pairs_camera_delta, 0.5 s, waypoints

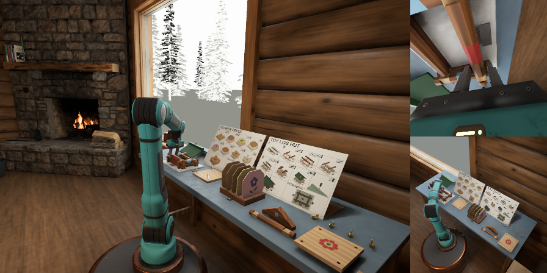R -219 130 1605, -21 87 45, -81 10 -58, 36. Base. Camera 540, 3 -98 -21

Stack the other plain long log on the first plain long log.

position x=+18 y=-28 z=-28 rotation rx=+0.1 ry=+0.0 rz=+0.0 | base forward=+0 left=+1 turn_left=+0.0
